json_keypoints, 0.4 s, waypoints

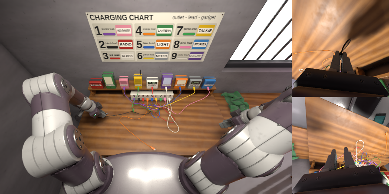R 296 -419 1028, 23 21 -95, -48 87 7, 25. L 412 281 925, 16 -25 -95, 86 51 1, 11. Base. Head 0 52. Camera 17 -1 1622, 61 0 -79, 0 -100 0
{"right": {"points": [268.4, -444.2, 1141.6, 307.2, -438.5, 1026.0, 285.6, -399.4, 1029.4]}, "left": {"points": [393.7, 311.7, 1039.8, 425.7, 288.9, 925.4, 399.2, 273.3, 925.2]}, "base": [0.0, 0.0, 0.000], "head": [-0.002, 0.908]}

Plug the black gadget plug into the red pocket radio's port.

{"right": {"points": [268.6, -444.0, 1141.6, 307.4, -438.3, 1026.0, 285.8, -399.2, 1029.3]}, "left": {"points": [446.0, 336.1, 1049.3, 482.6, 324.7, 935.1, 471.4, 308.1, 935.0]}}
